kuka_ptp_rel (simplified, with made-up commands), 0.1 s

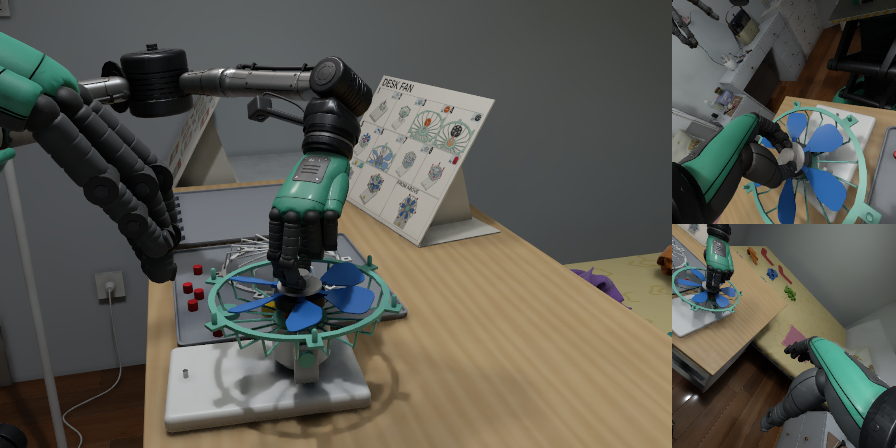R joints 107 79 -51 126 -80 89 -154, 419 -239 322, 0 0 -100, 91 42 0, 96, tips 15 -12 123, 21 106 124, 4 106 125, -13 107 122, -28 104 102. L joints 108 48 -91 87 128 -80 -73, 519 139 145, 0 0 -100, 34 94 0, 18, tips 16 -29 124, 23 -62 125, 6 -63 126, -10 -43 56, -22 -41 51. Torso joints 159. Base. Camera 574 -510 442, -2 94 -34, 100 2 -1

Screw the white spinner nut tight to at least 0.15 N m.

R: PTP_REL {A1 0.08, A2 0.00, A3 0.07, A4 -0.04, A5 0.07, A6 0.08, A7 -0.02}
L: PTP_REL {A1 0.52, A2 -4.64, A3 -0.83, A4 -5.06, A5 0.04, A6 -7.28, A7 -10.15}
L: GRIP(3.3)
L: SET_thumb({thumb_x 0.5, thumb_y 4.6, thumb_z 1.5})
L: SET_index({index_x 0.5, index_y -2.7, index_z 0.6})
L: SET_middle({middle_x 0.2, middle_y -3.6, middle_z 1.5})
